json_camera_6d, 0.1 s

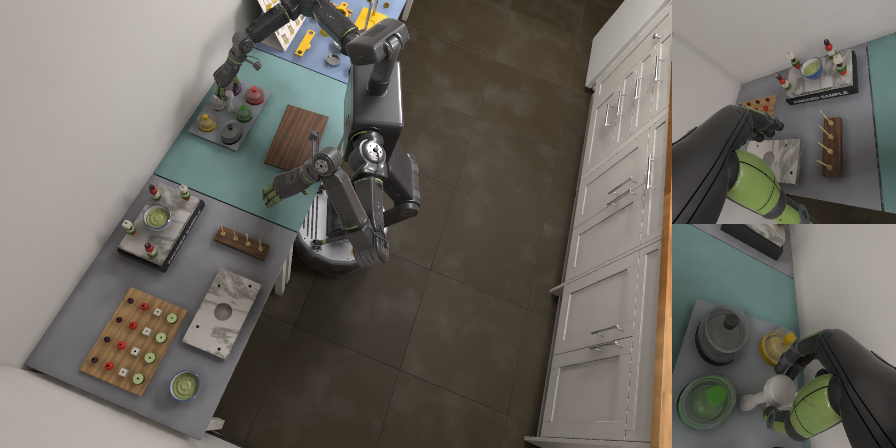R -432 -526 1799, -12 41 91, -70 62 -37, 37, tips 15 21 124, 24 73 125, 6 73 125, -10 40 66, -22 39 59. L -152 -92 1353, -12 40 91, 98 -11 18, 96, tips 15 12 123, 21 -106 124, 4 -106 125, -13 -107 122, -28 -104 102. Base. Camera 1593, 12 -41 -91
{"right": {"position": [-0.432, -0.526, 1.799], "rotation": [0.709, 0.672, -0.212, -0.696, 0.618, -0.366], "gripper": 0.037, "thumb": [0.015, 0.021, 0.124], "index": [0.024, 0.073, 0.125], "middle": [0.006, 0.073, 0.125], "ring": [-0.010, 0.040, 0.066], "little": [-0.022, 0.039, 0.059]}, "left": {"position": [-0.152, -0.092, 1.353], "rotation": [-0.174, -0.911, 0.374, 0.977, -0.112, 0.181], "gripper": 0.096, "thumb": [0.015, 0.012, 0.123], "index": [0.021, -0.106, 0.124], "middle": [0.004, -0.106, 0.125], "ring": [-0.013, -0.107, 0.122], "little": [-0.028, -0.104, 0.102]}, "base": [0.000, 0.000, 0.000]}

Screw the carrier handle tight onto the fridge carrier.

{"right": {"position": [-0.433, -0.527, 1.799], "rotation": [0.881, 0.463, -0.095, -0.458, 0.789, -0.409], "gripper": 0.037, "thumb": [0.015, 0.021, 0.124], "index": [0.024, 0.073, 0.125], "middle": [0.006, 0.073, 0.125], "ring": [-0.010, 0.040, 0.065], "little": [-0.022, 0.039, 0.059]}, "left": {"position": [-0.152, -0.093, 1.353], "rotation": [-0.174, -0.911, 0.374, 0.977, -0.112, 0.180], "gripper": 0.096, "thumb": [0.015, 0.012, 0.123], "index": [0.021, -0.106, 0.124], "middle": [0.004, -0.106, 0.125], "ring": [-0.013, -0.107, 0.122], "little": [-0.028, -0.104, 0.102]}, "base": [0.000, 0.000, 0.000]}
